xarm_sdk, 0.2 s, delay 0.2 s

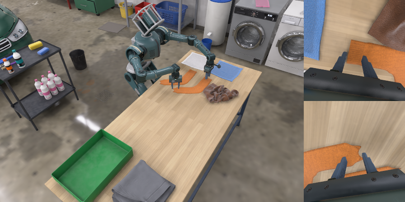R 451 -167 40, 3 2 -100, -84 -54 -3, 44. L 621 130 36, 1 -3 -100, -1 -100 3, 43. Base. Camera 1217 -1493 1350, -45 57 -69, 81 58 -4
right.set_servo_cartesian([450.6, -166.9, 39.7, -178.3, -0.1, -57.3])
right.set_gripper_position(341)
left.set_servo_cartesian([620.8, 130.3, 36.3, 178.1, -0.5, -0.8])
left.set_gripper_position(332)
base.move(0.0, 0.0, 0.0)

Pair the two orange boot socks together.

right.set_servo_cartesian([451.2, -166.6, 24.0, -178.1, -0.2, -57.4])
left.set_servo_cartesian([621.4, 130.2, 21.3, 178.1, 0.0, -0.8])
base.move(0.0, -0.1, 0.0)
